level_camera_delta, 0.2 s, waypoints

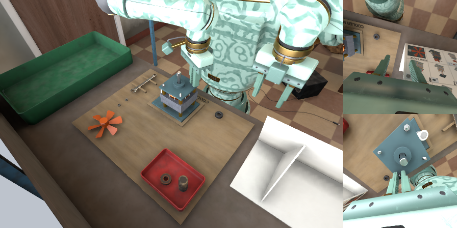R 62 426 499, 0 100 0, -41 0 91, 9. L 234 364 359, 0 100 0, 76 0 -65, 52. Base. Camera 1375, -2 76 65, 100 3 0

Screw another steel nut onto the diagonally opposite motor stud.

R500499500500575500491 L499499501499500500500 B500500500
